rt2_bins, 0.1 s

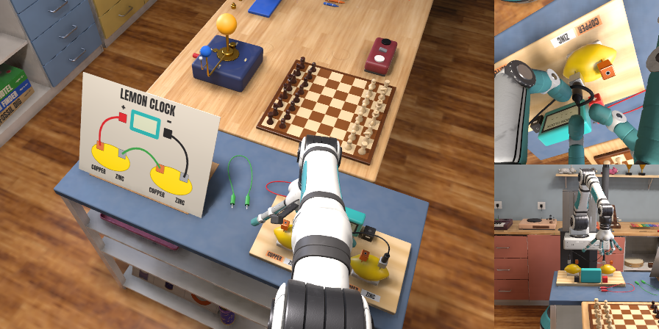R 562 140 149, 0 0 -100, 98 19 0, 28, tips 0 -22 133, 112 -36 130, 13 17 133, -13 18 133, -113 -36 129. Base. Camera 61 56 1008, 55 26 -79, 42 -91 0

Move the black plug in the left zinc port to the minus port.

0 129 128 123 128 128 128 210 128 128 128 128 128 128 128 128 128 128 128 128 128 128 128 128 128 128
